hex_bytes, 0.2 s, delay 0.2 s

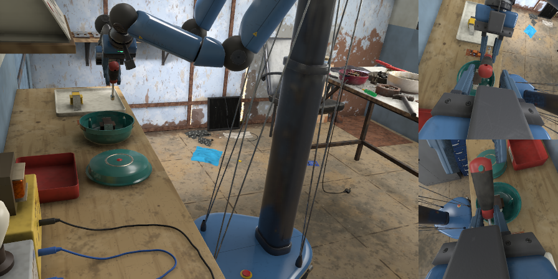R -299 368 1242, 26 71 -66, -93 0 -36, 26. L -273 298 1179, -25 73 64, 93 0 36, 60. Base. Camera 1350, 3 41 91, 100 -8 0

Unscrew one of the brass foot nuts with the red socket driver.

800800800800800800FFF7F67FC90B8008008005C9800800800
